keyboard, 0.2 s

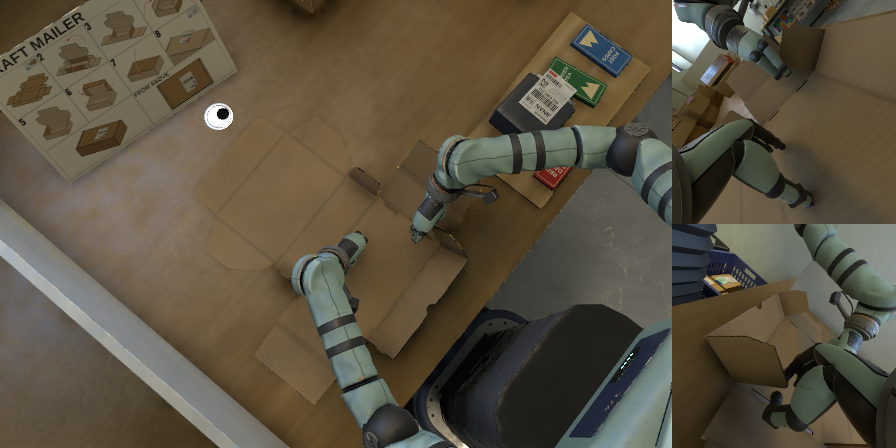R 183 1379 290, 7 100 -7, -70 0 -72, 8, tips 16 22 90, 16 45 91, 5 38 56. L 39 1407 246, -1 100 0, -57 0 -82, 43, tips 12 -2 106, 11 -76 107, 6 -38 52. Base. Camera 1422, 0 98 21, 100 0 0

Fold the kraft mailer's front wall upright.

R> z10 thumb -1 1 0 index -1 4 0 middle 0 0 2 L> x15 thumb 0 -2 0 index 0 2 0
